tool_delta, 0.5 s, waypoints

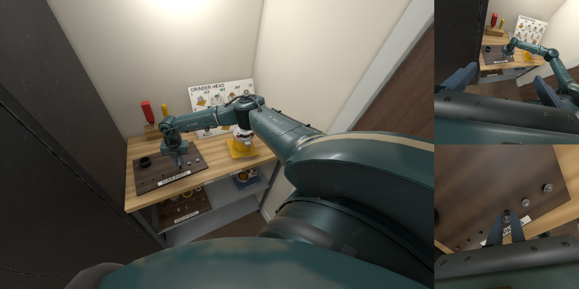R -178 518 450, 0 100 0, 100 0 9, 15. L -308 -17 12, 12 60 79, 98 -21 0, 110. Base. Head -38 42. Camera 570, 0 67 74, 100 0 0

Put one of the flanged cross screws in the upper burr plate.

R537572428500500497495 L500500500 B500500500
